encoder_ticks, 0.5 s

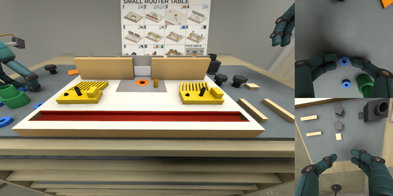R joints 81 88 -55 105 -83 91 -138, 470 -366 138, 0 0 -100, 100 -9 0, 34, tips 0 -26 145, 12 25 146, -12 25 147. L joints 66 87 -59 109 -93 74 -56, 441 374 12, 0 0 -100, -10 -100 0, 31, tips 0 25 129, 12 -23 131, -12 -23 130. Torso joints 431. Base. Head 0 38. Camera 189 0 178, 79 0 -62, 0 -100 0
2967,3053,1427,3238,1100,3078,482,34,0,-26,145,12,25,146,-12,25,147,2799,3041,1378,3286,987,2893,1406,31,0,25,129,12,-23,131,-12,-23,130,431,0,0,2048,2047,2481

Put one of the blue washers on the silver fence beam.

2967,3053,1427,3238,1100,3078,482,34,0,-26,145,12,25,146,-12,26,146,2798,3040,1378,3286,986,2892,1406,21,0,19,129,12,-17,131,-12,-17,130,431,0,0,2048,2047,2481
